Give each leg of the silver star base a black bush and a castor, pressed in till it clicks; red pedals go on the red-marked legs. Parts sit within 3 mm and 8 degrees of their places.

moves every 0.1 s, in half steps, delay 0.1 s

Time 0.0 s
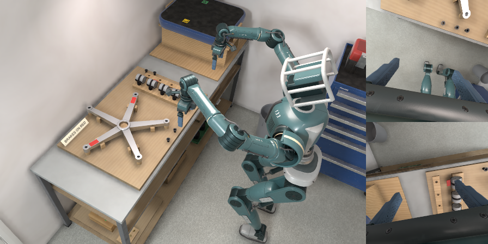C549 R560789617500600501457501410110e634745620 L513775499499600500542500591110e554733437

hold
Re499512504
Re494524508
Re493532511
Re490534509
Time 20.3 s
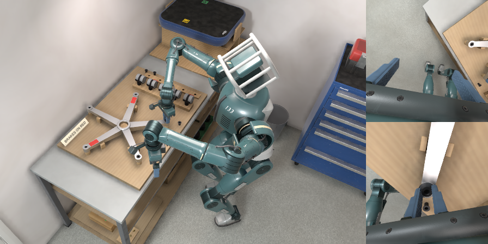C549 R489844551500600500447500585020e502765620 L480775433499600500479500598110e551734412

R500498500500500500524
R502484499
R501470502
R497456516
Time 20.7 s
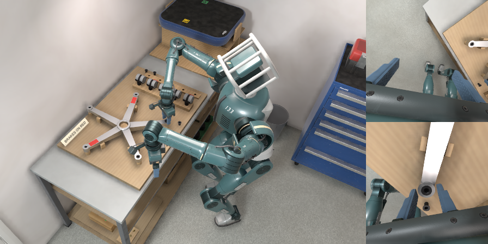C549 R489843551500600500447500585044e502764620 L479775433499600500479500598110e551734412

R493452530
R490458554
R486468574e555498560
R482482592e566510567
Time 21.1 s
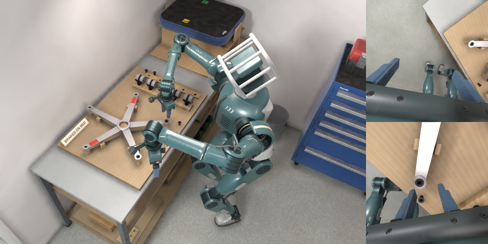C549 R487834557500600500447500585044e507762627 L479775433499600500479500598110e551734412

R479494604e572522565
R478500608e575528562
R478500608
R478498608
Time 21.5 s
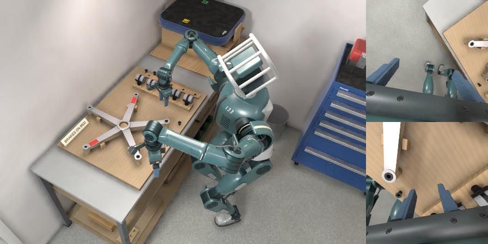C549 R483832578500600500447500585044e522766641 L479775433499600500479500598110e551734412

R478500608
R478500606
R478502606
R478500608
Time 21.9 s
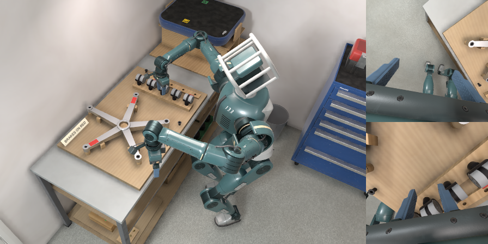C549 R479832600500600500447500585044e536772649 L479775433499600500479500598110e551734412

R478500608500500500500
R478500606
R478500606
R478500606
